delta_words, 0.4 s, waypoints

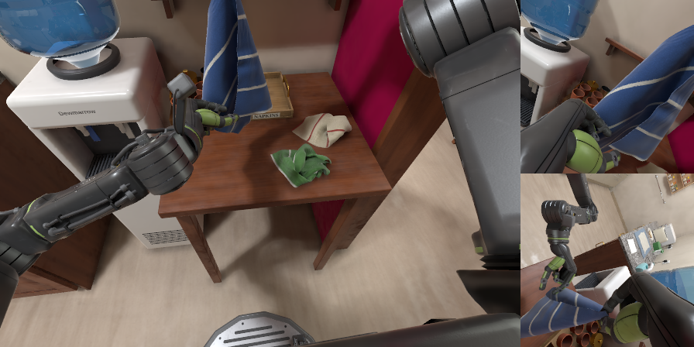R -46 106 459, -5 93 37, -91 11 -41, 0, tips 11 42 122, 18 51 124, 6 45 63, -10 43 56, -22 42 51. L -69 323 410, 66 43 61, 68 -1 -73, 12, tips 15 -28 125, 15 -66 125, 6 -44 75, -10 -40 67, -21 -39 60. Base. Head -8 52. Camera 535, 0 79 61, 100 0 0

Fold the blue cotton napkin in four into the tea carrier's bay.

R right 0t505510497i501490496m500500500r499500500l500500500 L right 2 down 1 away 2 close 1t499500499i500500500m500500500r500500500l500500500 E500500
